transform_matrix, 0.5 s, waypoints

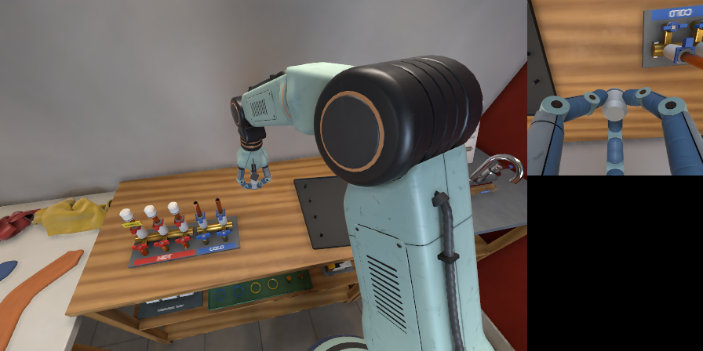R 500 143 1074, -1 -1 -100, 57 82 -1, 20, tips 0 -18 146, 15 9 146, -16 9 146. Base. Head -11 45. Camera 50 195 1561, 69 -13 -71, -18 -98 0
matrix: -0.824 0.566 -0.011 0.500 0.566 0.824 -0.006 0.143 0.006 -0.012 -1.000 1.074; gripper: 0.020; thumb: 0.000 -0.018 0.146; index: 0.015 0.009 0.146; middle: -0.016 0.009 0.146
base: 0.000 0.000 0.000
head: -0.184 0.787

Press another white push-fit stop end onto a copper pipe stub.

matrix: -0.861 0.509 -0.013 0.477 0.509 0.861 0.001 0.304 0.011 -0.005 -1.000 1.092; gripper: 0.005; thumb: 0.000 0.004 0.134; index: -0.012 -0.007 0.127; middle: 0.011 -0.007 0.127
